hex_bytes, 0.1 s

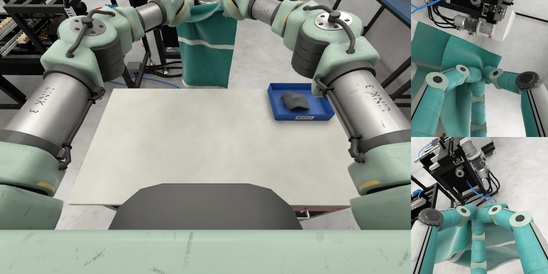R 96 285 788, 0 35 94, 55 78 -29, 0, tips 0 -11 144, 3 3 141, -7 3 143. L -92 303 789, 0 35 94, -68 -69 26, 0, tips 0 12 145, 7 -2 142, -3 -4 142. Base. Head 0 57. Camera 1505, 0 84 53, 100 0 0

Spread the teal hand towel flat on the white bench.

800800800800800800E4580080080080080080080080080080B7F680880A8217F7E23800800800800800800800800800800800800800800
